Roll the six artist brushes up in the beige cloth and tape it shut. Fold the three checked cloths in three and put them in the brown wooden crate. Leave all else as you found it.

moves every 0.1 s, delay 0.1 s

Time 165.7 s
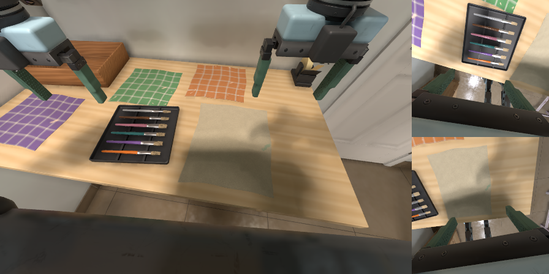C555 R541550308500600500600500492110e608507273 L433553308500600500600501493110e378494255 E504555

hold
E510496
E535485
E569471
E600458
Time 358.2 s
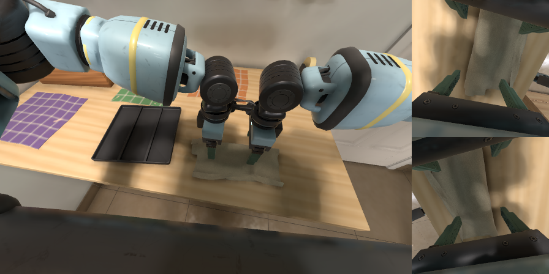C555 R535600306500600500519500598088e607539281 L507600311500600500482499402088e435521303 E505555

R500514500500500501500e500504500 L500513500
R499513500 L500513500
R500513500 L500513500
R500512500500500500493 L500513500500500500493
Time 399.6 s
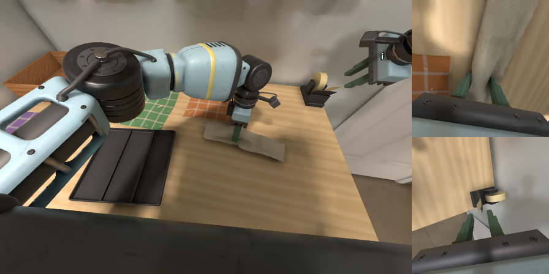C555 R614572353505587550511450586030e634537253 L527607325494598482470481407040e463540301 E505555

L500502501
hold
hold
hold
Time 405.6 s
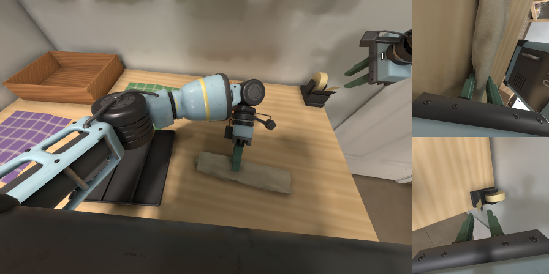C555 R614572353505587550511450586030e634536253 L522604291486567427488426434025e459561300 E505555

L498499488495499501500
L498499488495499501490
L499499487495499501500
L499500488495499501500
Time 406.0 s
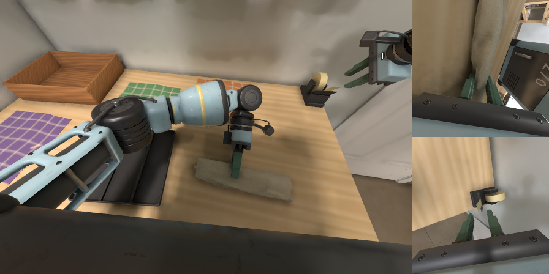C555 R614572353505587550511450586030e634536253 L521604286486561422490421440023e457564300 E505555

L498500488494499501500
L498499489494499501500
L499500497
L501500505498500500500
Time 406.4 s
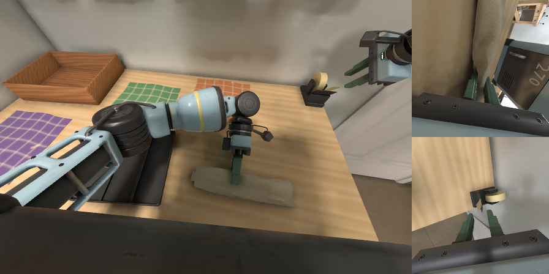C555 R614572353505587550511450586030e634536253 L520604281486554417492416446015e456567299 E505555

L502500509498500500500
L502500510
L502501510499500500500
L502500509499500500500
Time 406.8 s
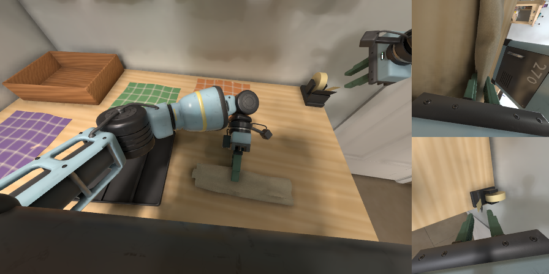C555 R614572353505587550511450586030e634536253 L521604285486553416492415448015e459567298 E505555

L501500505
L500500502
hold
hold
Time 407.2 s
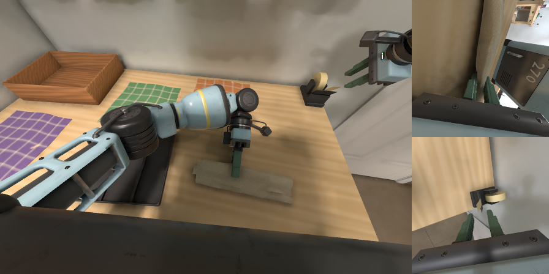C555 R614572353505587550511450586030e634536253 L521604287486552416492414449015e461566298 E505555

R499505501504501499497
R498511501508501498496
R498514501509501498500
R499513502508502498500
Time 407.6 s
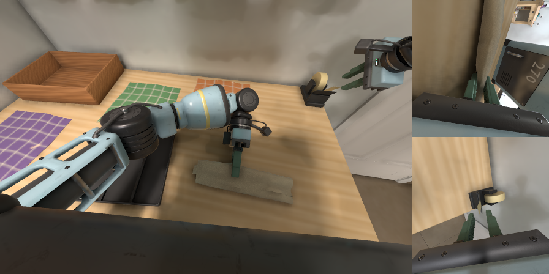C555 R613575353507582557511442581026e636539250 L521604287486552416492414449015e461566298 E505555

R499511504505501499500
R500510506502500500496
R501509507
R501509508
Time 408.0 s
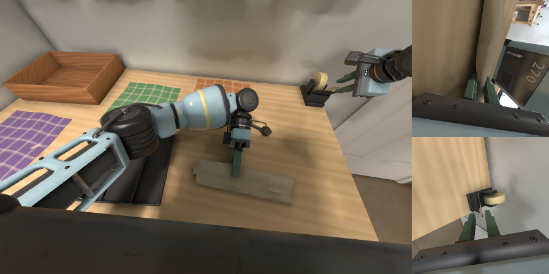C555 R614580355508579561511439578022e636541250 L521604287486552416492415449015e461566298 E505555

R501509507
R501509506
R500505504
R500502502500500500497
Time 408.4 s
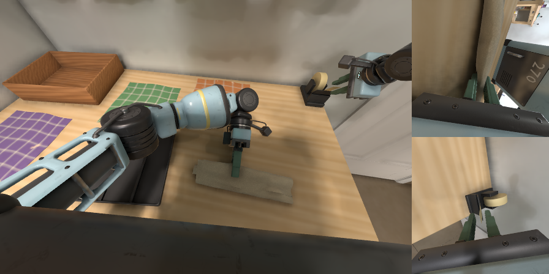C555 R614583358508579561511439578022e635542252 L521604287486552416492415449015e461566298 E505555

R500500500500500500497
hold
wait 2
R501500500500500500481
hold
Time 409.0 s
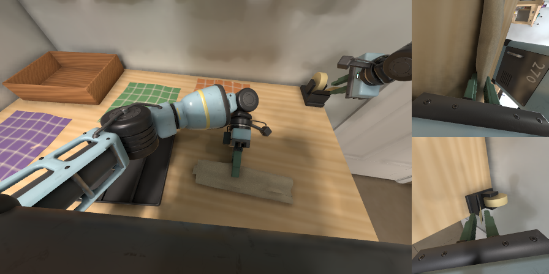C555 R614583358508579561511439578012e635542252 L521604287486552416492415449015e461566298 E505555

R500500500
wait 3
R500499501
R500498503
R501497505
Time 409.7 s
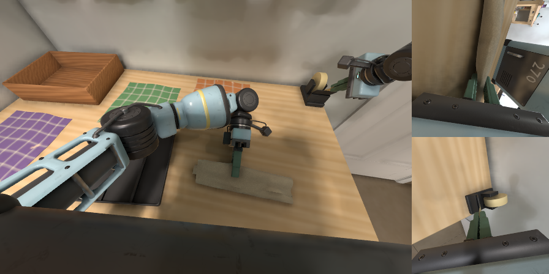C555 R614583358508579561511439578001e635542253 L521604287486552416492415449015e461566298 E505555

R501497505
R500497505
R500497505
R501496505
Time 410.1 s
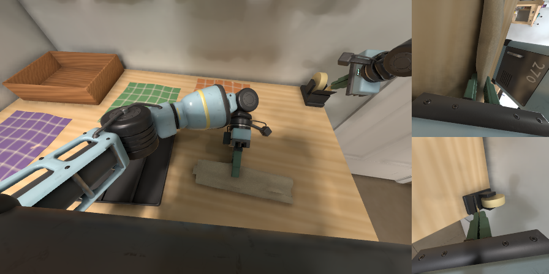C555 R614582360508579561511439578001e633542254 L521604287486552416492414449015e461566298 E505555

R501495504
R500494503
R500494503
R500494503
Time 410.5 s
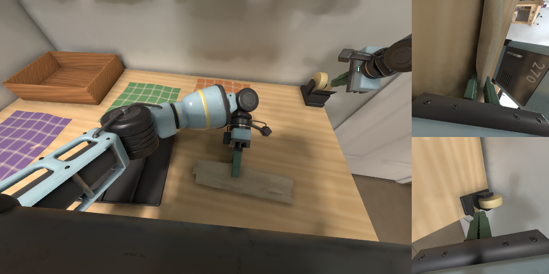C555 R614580362508579560511439578001e633541256 L521604287486552416492414449015e461566298 E505555

R500493503
R500493503
R500493502
R501494501
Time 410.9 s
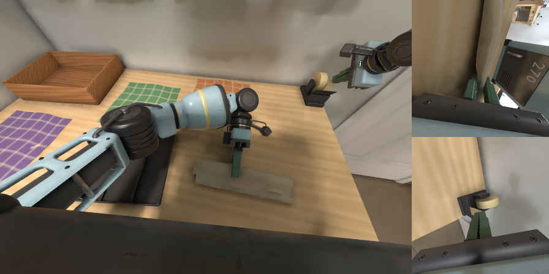C555 R615578364508579561511439578001e632541257 L521604287486552416492415449015e461566298 E505555

R501494501
R500494501
R500495501
R500496501
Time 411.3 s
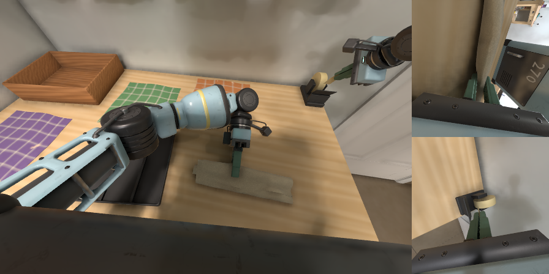C555 R615575364508579561511439578001e632540257 L521604287486552416492415449015e461566298 E505555

R500498501
R500499500
hold
hold
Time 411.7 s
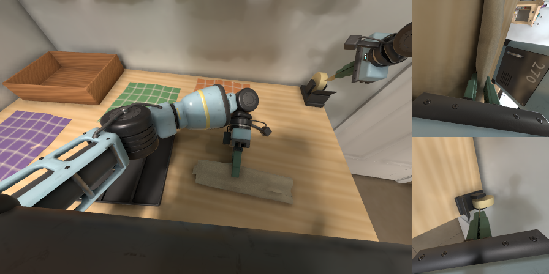C555 R615574364508579561511439578001e631540258 L521604287486552416492414449015e461566298 E505555

R496494493e503494495 L500500501500500500497
R491488486 L500500502500499500500
R490485483 L499500502
R489487483500500500500 L499500502501499500496
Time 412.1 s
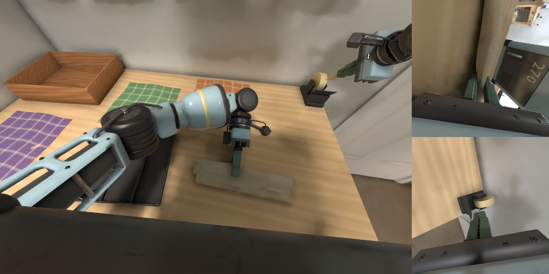C555 R612570360509579561511439578001e633538255 L521604287487552416492415449015e461567298 E505555

R483492483500499500500 L499500502
R477498482499498500500 L499500502501499500500
R473501482499497500500 L499501504501497500500
R473501482499496500500 L499500505501496500500
